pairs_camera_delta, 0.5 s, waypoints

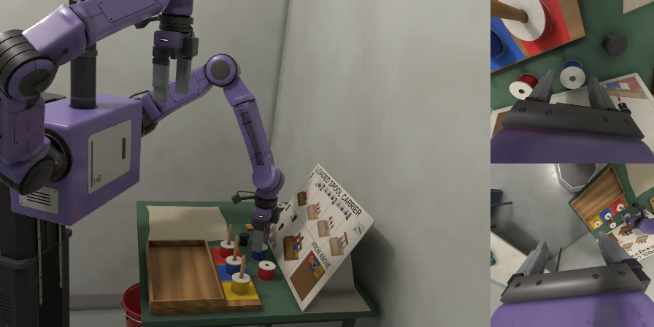R -152 -149 1047, -10 94 32, 29 -28 91, 94. L 47 239 1534, -10 94 32, 30 -28 91, 64. Base. Camera 1569, 10 -94 -32

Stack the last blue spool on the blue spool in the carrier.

R: position x=+0 y=+0 z=+0 | L: position x=-1 y=+14 z=+5 rotation rx=+0.0 ry=-0.1 rz=+0.4 | base forward=+0 left=+0 turn_left=+0.0
